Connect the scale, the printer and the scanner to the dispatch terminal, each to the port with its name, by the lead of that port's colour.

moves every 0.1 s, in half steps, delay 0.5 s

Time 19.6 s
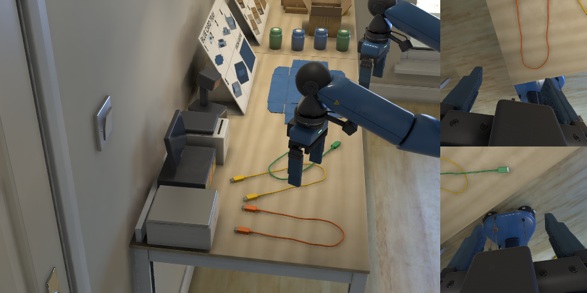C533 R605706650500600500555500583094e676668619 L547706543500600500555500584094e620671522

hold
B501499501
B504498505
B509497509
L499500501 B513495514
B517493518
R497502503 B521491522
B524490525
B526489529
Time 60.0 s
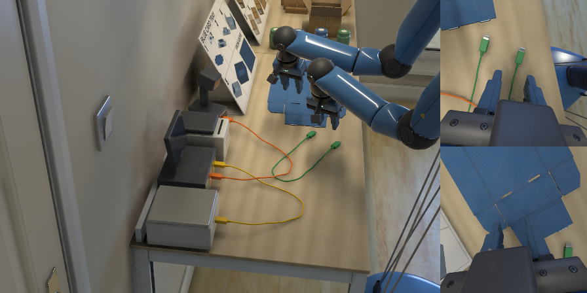C533 R559740706521591536585501448037e621691655 L581740650523591535582501442037e614690565

hold
hold
hold
hold
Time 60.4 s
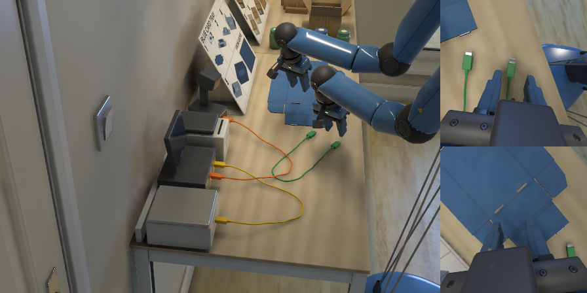C533 R565740709528591532575500434037e621690657 L586747654528591532576500434037e614689568

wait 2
L503514506
L505530510
L505538513
L505540513
L505538510
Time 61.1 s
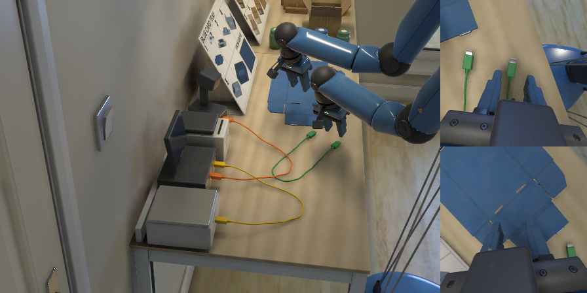C533 R565740709528591531574500433037e621691657 L586747653528590532576500435037e614689568

L505530507
L503524503
L503518500
L500508500
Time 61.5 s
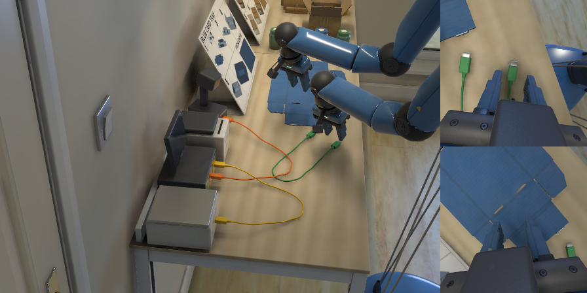C533 R565740709528591531574500433037e621691657 L587753655528590532576500435037e613688570

hold
hold
L500500500500498500463
hold
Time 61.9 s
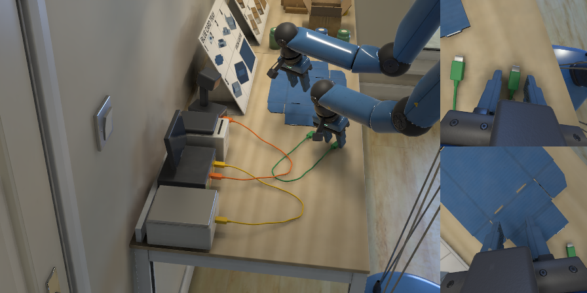C533 R565740709528591531574500433037e621691657 L587760657528590532576500435037e612686573

hold
hold
hold
hold
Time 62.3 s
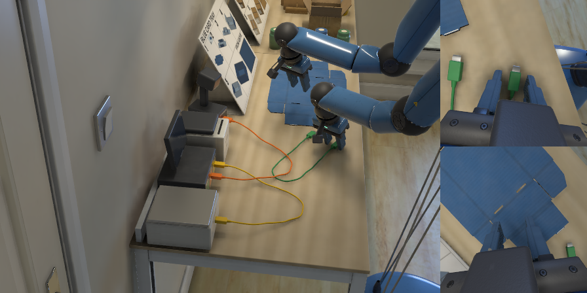C533 R565740709528591531574500433037e621691657 L587761657528590532576500435037e612686573

hold
hold
hold
hold
R500500497 L500496500
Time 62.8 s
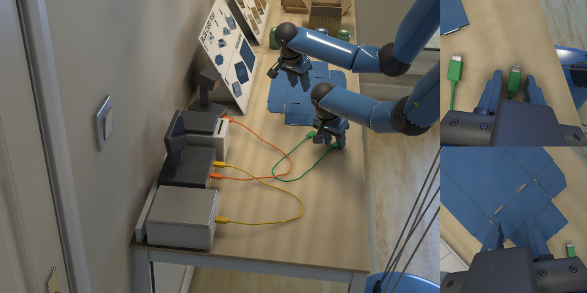C533 R565740709528591531574500433037e621691657 L587762657528590533576500435035e612686573

R501504482 L501482499
R501508463 L500466494
R502510442 L498452485500498500500
R506512426 L495444473500492500500
R507510416497500503500 L491452451500486500500
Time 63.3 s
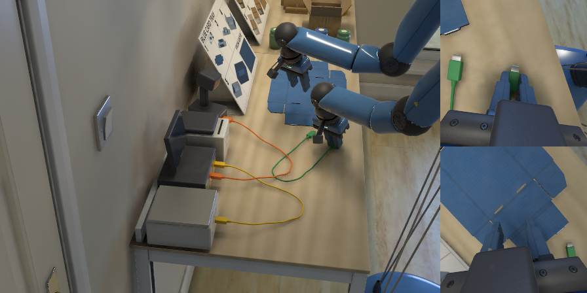C533 R565740709528591531574500433037e621691657 L587762657528590533576500435016e612686573

R506506411495500506500 L489462430500480500500
R505500406489500509500 L487466423500478500500
R504498408488500510500 L487468425499478499500
R506506423 L489472432499480499500
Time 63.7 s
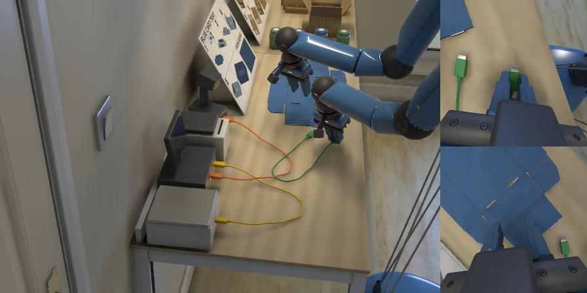C533 R565742701528591531574500433037e623692654 L587755656527590533577500436016e614688570

R508516442500500497500 L489478444500484500500
R507520469508500491500 L490482458500488500500
R505518494512500487500 L493488469499492499500
R501510501508500491500 L498494485
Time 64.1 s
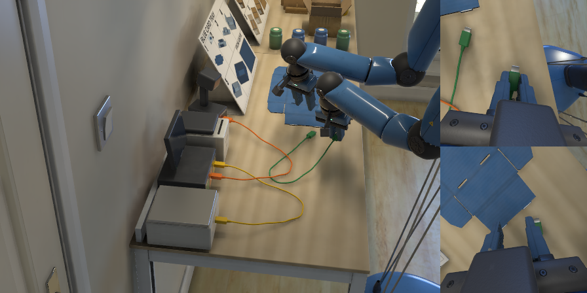C533 R566743681524593528574501433037e630694648 L585745642522590537585501447016e620693557

L500498497500498500500
R501500501
hold
hold
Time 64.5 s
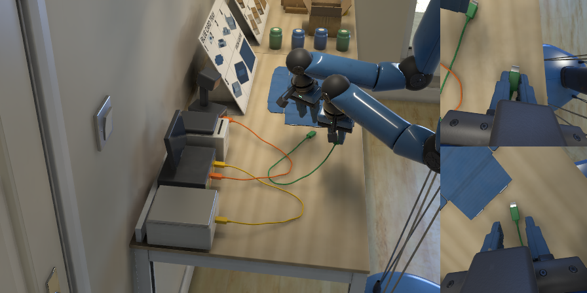C533 R568746668524593528575501433037e633695645 L582739629517590539591501458016e625696547

hold
R503518503500498500500
R506534505500496500500
R507542507500496500500
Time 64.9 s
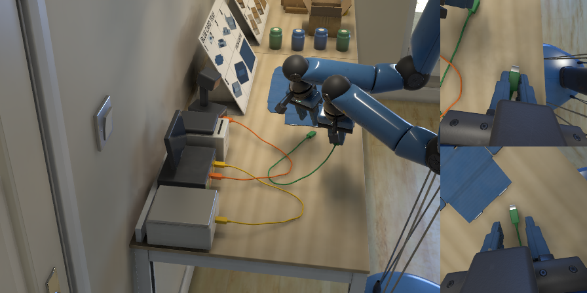C533 R568747669528591532575500433037e632695645 L582739627517590539592500460016e626696546

R507542507500496500500
R507540507
R503534506
R503526503
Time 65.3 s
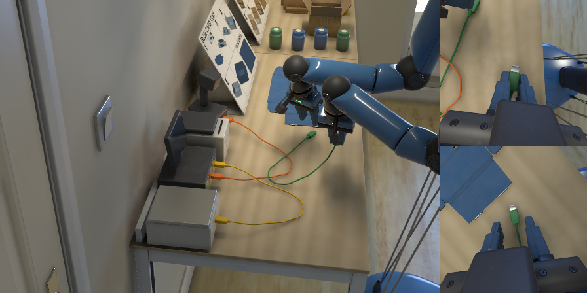C533 R568749669528591532575500434037e632695645 L582739627517590539592500460016e626696546

R501518501499498501463
R501508501
hold
hold
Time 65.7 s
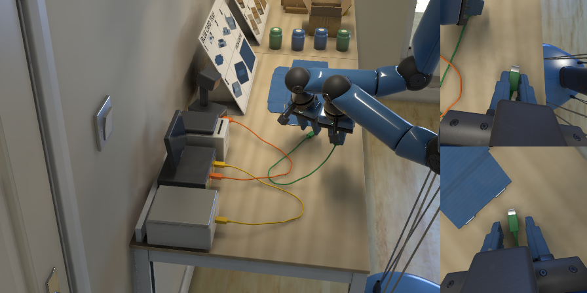C533 R570758671527590533577500436037e633695645 L582739627516590539592500460016e626696546

hold
hold
R501498499 L497500497500498500500
R500480500 L486498492500490500500
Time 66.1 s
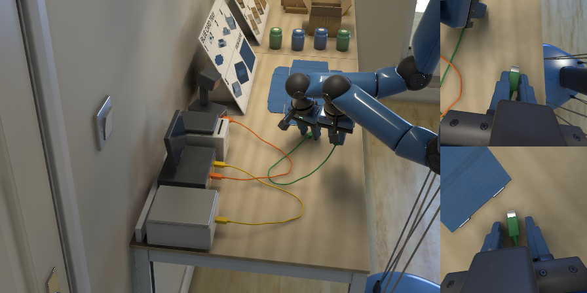C533 R570762671527591532577500436035e633695645 L582739627517590539592500460016e626696546

R496454499 L473494485500480500500
R493430496501496499500 L462492479500470500500
R490418493501488499500 L451492474500462500500
R475432485500468500500 L441490467500456500500
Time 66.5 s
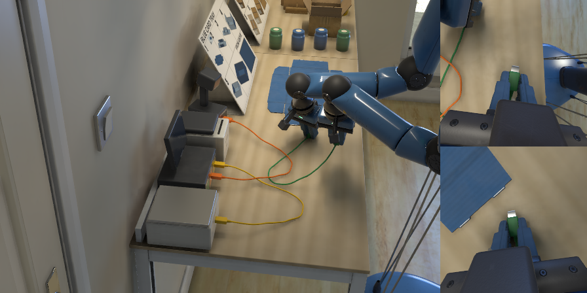C533 R570762671526591532577500436016e633695645 L582739627517590539592500460016e626696546

R461452480500446500500 L432488462500452500500
R454468476501436499500 L429486459500450500500
R452476475501434499500 L429484459499448501500
R454480476500434500500 L432486459499448501500
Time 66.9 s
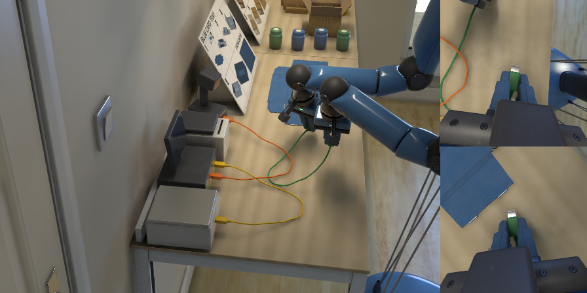C533 R570753671526591533578500438016e634695645 L576738624511590541597500474016e627696545

R455480475499436501500 L433486457500448500500
R455478475499436501500 L435486456500448500500
R452476475500434500500 L435486456499450501500
R452478475500434500500 L432488456499450501500
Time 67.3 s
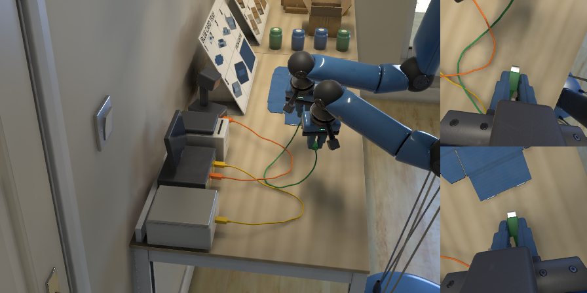C533 R562741667513591540595500469016e634695643 L562735616496590543600499510016e627696543

R452480472500436500500 L432490453500448500500
R454482471500436500500 L433488454500448500500
R454482471499434501500 L433488454500450500500
R456480471499434501500 L435486456500452500500
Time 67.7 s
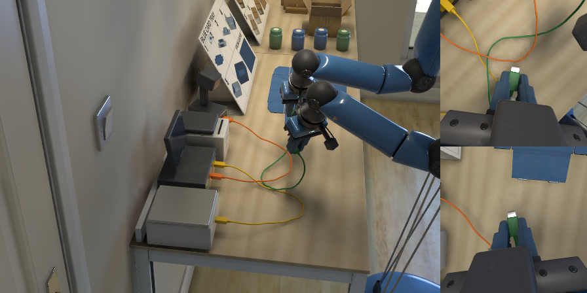C533 R552736661492591541598500519016e635695642 L547732607480590538588499548016e625696543

R459478468500436500500 L437484456500452500500
R462480470500440500500 L446484461499458501500
R465484476500446500500 L456488468499464501500
R474488481500460500500 L468494476500472500500
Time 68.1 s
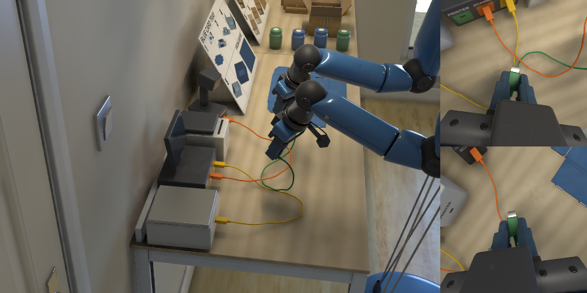C533 R541732655473591533577500564016e635695642 L532730596467590527562499578016e620695544

R484490488500472500500 L477496484500482500500
R493494493 L488496492500492500500
R499498499499496501500
hold
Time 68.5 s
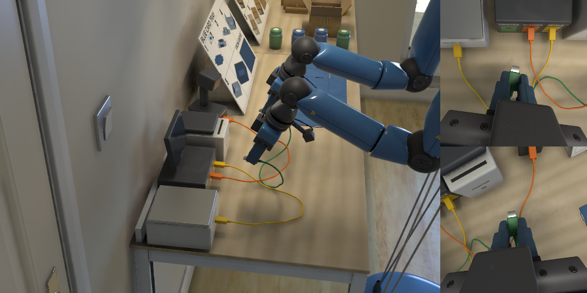C533 R532728648461591516538500593016e632695642 L518727587460590514531499595016e613693547

hold
hold
hold
hold
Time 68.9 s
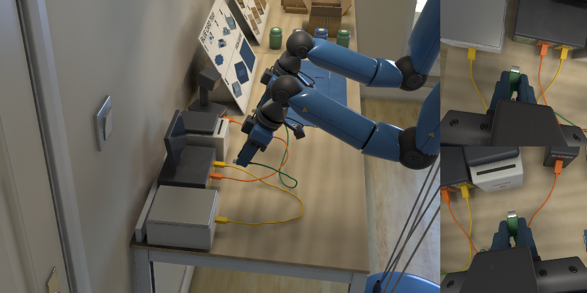C533 R528726645458591507516500599016e629694643 L512726583458590508516499599016e609692548

L500500500
R501498499
hold
L501500501
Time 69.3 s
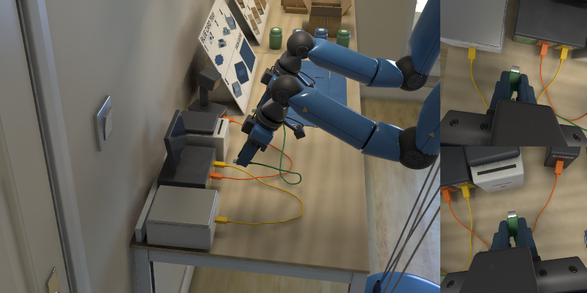C533 R528726645458590506516501599016e630694643 L513726583458590508516499599016e609692548

R500500500
L500500500
hold
hold
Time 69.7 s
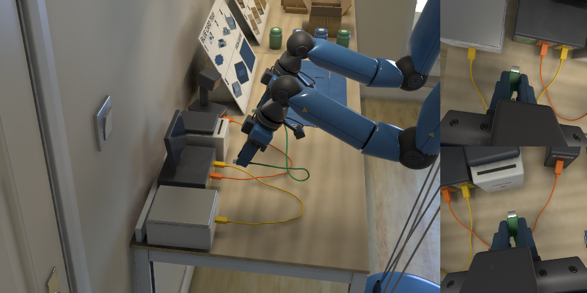C533 R528726645458591506516501599016e630694643 L512726583458590508516499599016e609692548

hold
hold
hold
R494516497 L493514505
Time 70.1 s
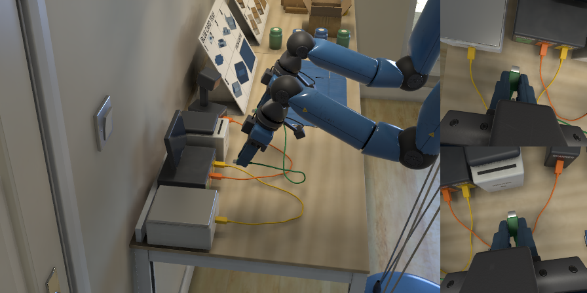C533 R528726645458591506516501599016e630694643 L513726583458590508516499599016e609692548

R486534495 L485532510
R477550492 L479548516
R470560491 L475558521
R468568490 L471564522
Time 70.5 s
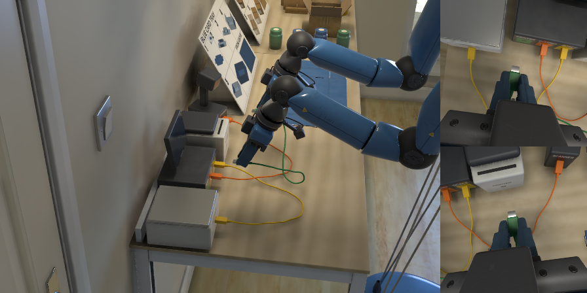C533 R528726645458591506516501599016e630694643 L512726583458590508516499599016e609692548

R468568490 L470568518500498500500
R467560494 L468562517
R466550498 L468552514
R470538503 L472536510
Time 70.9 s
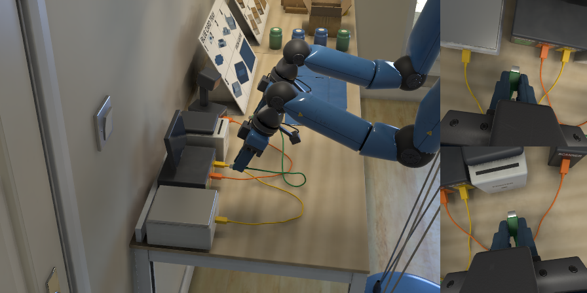C533 R525733644458591506516501599016e628694643 L510732585458591508516499599016e607691549

R476524505 L477522504
R487510505 L489510500
hold
hold
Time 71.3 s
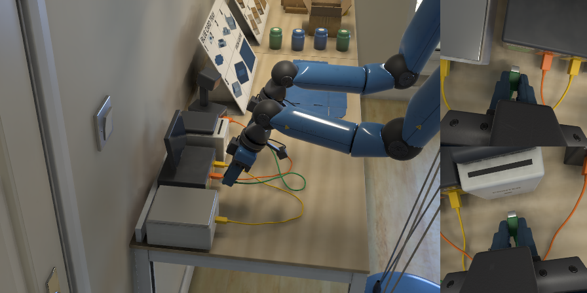C533 R518747642458591506516500599016e622692642 L503747589458591507515499599016e600688552

hold
hold
hold
R496500499 L496500499
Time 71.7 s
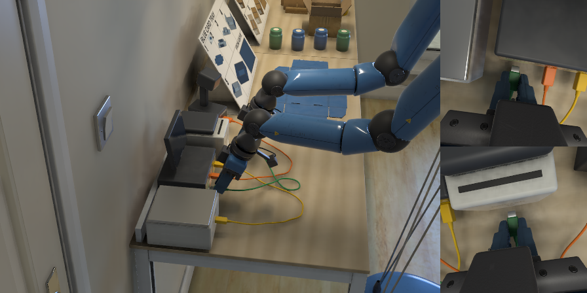C533 R512754643458591506516501599016e616690642 L498753591458591507515499599016e595685555

R493500496 L493500499
R491500497 L492500500
R492500500 L493500502
R490500502 L490498502
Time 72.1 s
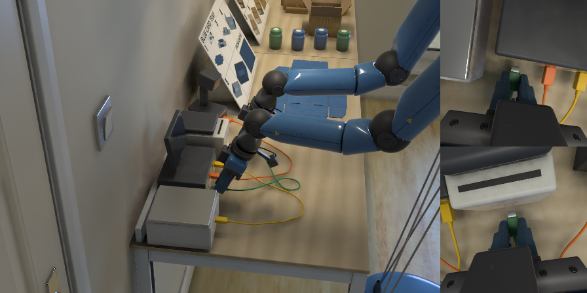C533 R513753643458590506516501599016e616690642 L498753591458591507515499599016e595685555

R490500502 L487500502
R487504502 L487504502
R483508503 L485506502
R479508502 L477508504
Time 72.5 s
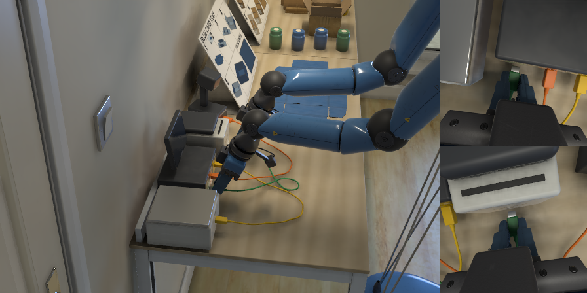C533 R511754642458591506516501599016e615689642 L497753591458591507515499599016e593685555

R476508502501500499500 L473510502
R476508502 L476510502
hold
hold
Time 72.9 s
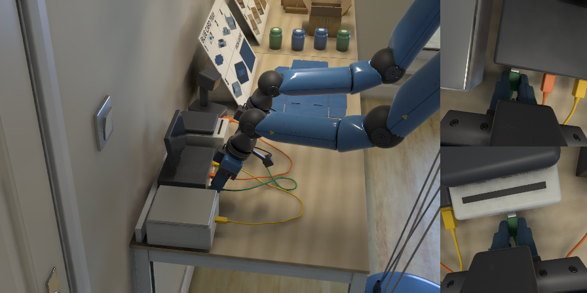C533 R509754643458590506516501599016e612688642 L495753591458591507515499599016e591683556

R496504499 L492504500
R503502497 L501500499
R504500496 L503500500
hold
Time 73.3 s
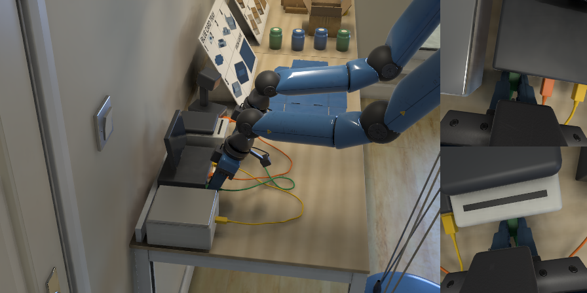C533 R508754643459591507516500599016e609686642 L494753591459591507516499599016e588681557

R503500497
hold
hold
L501500499
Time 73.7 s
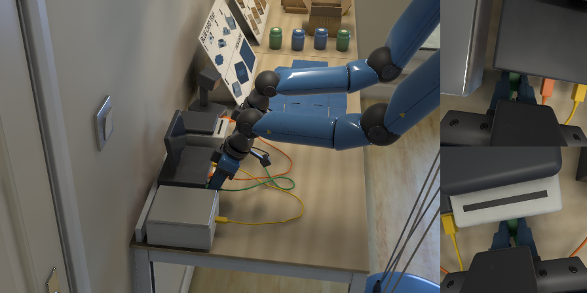C533 R508754643458591507516500599016e611687642 L494753591459591507515499599016e590683556

R501500496
R500500497 L499500499
R500500497500500500518 L499500499500500500518
hold
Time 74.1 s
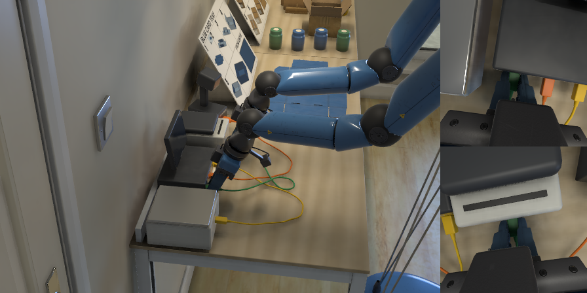C533 R508754643458591507516500599016e611687642 L494753591458591507515499599016e590683556

R500500497
hold
hold
L500498500
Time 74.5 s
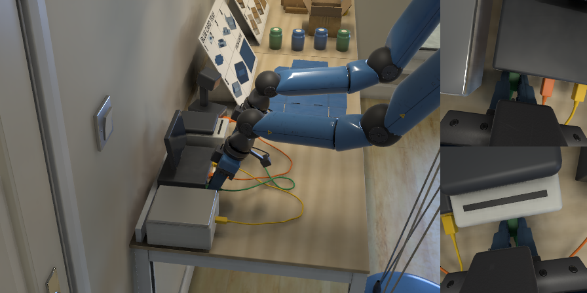C533 R508754643458591507516500599016e611687642 L494753591458591507515499599016e590682556

R506488500 L504488501
R511470500 L511468500
R520450496 L521448498
R531434493 L531432496
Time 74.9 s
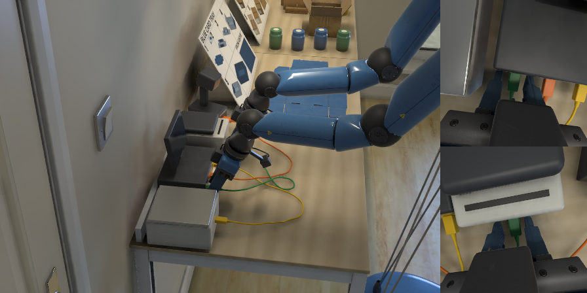C533 R508754642458591507516500599034e611687642 L494753591458591507515499599034e590682556

R542424493 L542422493
R553422492 L555420491
R556428489 L558426491
R552436491 L552434491
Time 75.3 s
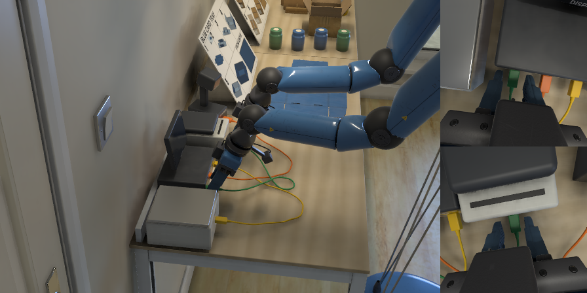C533 R509749642458591507516500599034e613688642 L495749591458591507515499599034e592684555

R542446493 L541448491
R530460495 L531462493
R517476497 L518478498
L507492498
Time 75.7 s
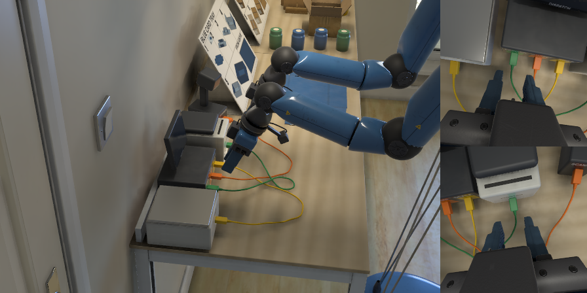C533 R519733641458590507516500599034e621692642 L505732589458590508516499599034e601689552

hold
R500500500
hold
hold
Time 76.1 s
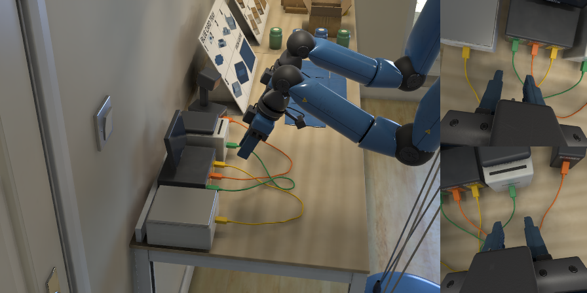C533 R528722639458590507516500599034e628694641 L514721588458590507515499599034e607691550

hold
hold
hold
hold
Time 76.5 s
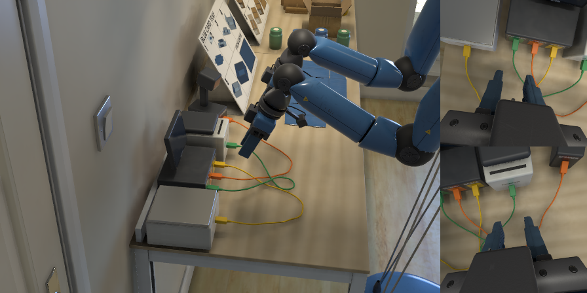C533 R528721639458591507516500599034e628694641 L514721588458591507515499599034e608692550

hold
hold
hold
hold
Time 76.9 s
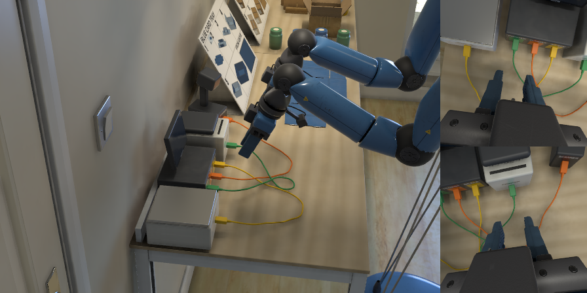C533 R528721639458591507516500599034e628694641 L514721588458591507515499599034e608692550

hold
hold
hold
hold
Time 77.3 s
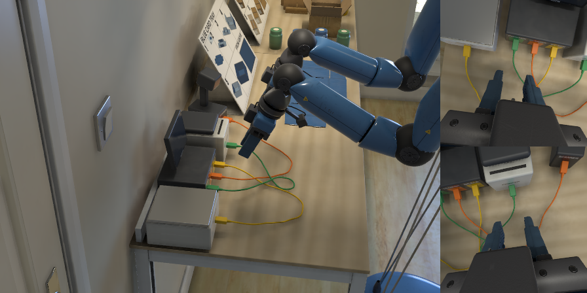C533 R528721639458591507516500599034e628694641 L514721588458591507515499599034e608692550

done
